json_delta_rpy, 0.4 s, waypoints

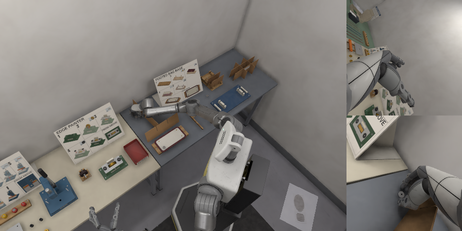R 803 -314 25, 0 0 -100, 100 9 0, 30, tips 15 27 134, 25 73 135, 7 74 136, -11 43 72. L 508 452 488, 57 -81 17, -82 -57 2, 104, tips 9 10 133, 25 -112 135, 7 -113 135, -11 -113 131. Base. Camera 146 596 1735, 19 -51 -84, -91 -41 4

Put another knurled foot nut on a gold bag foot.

{"right": {"position": {"x": 0.7, "y": 0.0, "z": -8.8}, "rotation": {"roll": 0.0, "pitch": -0.2, "yaw": 0.0}, "thumb": {"thumb_x": 0.5, "thumb_y": -0.1, "thumb_z": 0.0}, "ring": {"ring_x": 0.0, "ring_y": -0.3, "ring_z": 0.5}}, "left": {"position": {"x": 0.1, "y": 0.0, "z": 0.0}, "rotation": {"roll": 0.1, "pitch": 0.0, "yaw": 0.0}}, "base": {"forward": 0.0, "left": -0.1, "turn_left": 0.0}}
